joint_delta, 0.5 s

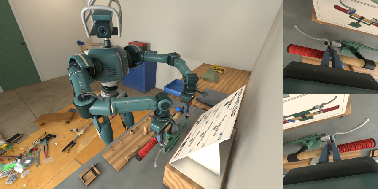R joints 80 27 -80 73 -100 91 46, 558 -146 169, 2 1 -100, 0 -100 -1, 13. L joints 90 27 -96 74 -91 83 47, 559 152 168, 3 2 -100, 0 -100 -2, 11. Torso joints 464. Base. Camera 769 -539 656, -56 67 -49, 77 64 0

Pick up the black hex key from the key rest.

R510500504504506511504505 L509504504506504510501507
